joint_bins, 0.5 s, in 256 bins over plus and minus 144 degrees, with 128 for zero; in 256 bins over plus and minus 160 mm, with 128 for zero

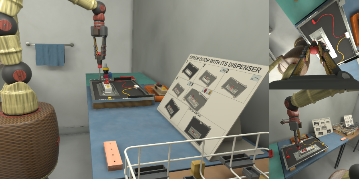R joints -31 -8 21 95 0 72 147, 429 239 186, 0 0 -100, 90 -43 0, 30. Torso joints 80. Camera 431 -1037 301, 17 95 -25, 99 -17 2

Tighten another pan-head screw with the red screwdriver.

128 128 128 127 128 129 102 0 128
